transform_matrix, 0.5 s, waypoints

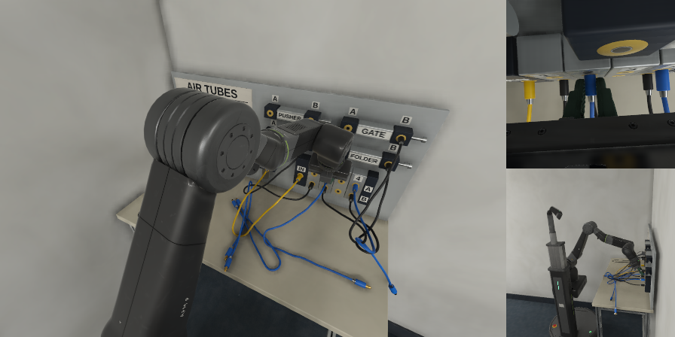R -100 -683 953, 0 -49 -87, -100 -1 0, 13. Base. Head -63 37. Camera -132 -81 1416, 36 -71 -60, -89 -45 0
matrix: 0.013 -1.000 0.004 -0.100 -0.871 -0.013 -0.490 -0.683 0.490 0.003 -0.871 0.953; gripper: 0.013
base: 0.000 0.000 0.000
head: -1.101 0.648

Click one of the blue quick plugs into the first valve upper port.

matrix: 0.014 -1.000 0.006 -0.100 -0.874 -0.015 -0.486 -0.676 0.486 0.002 -0.874 0.960; gripper: 0.032
head: -1.098 0.648
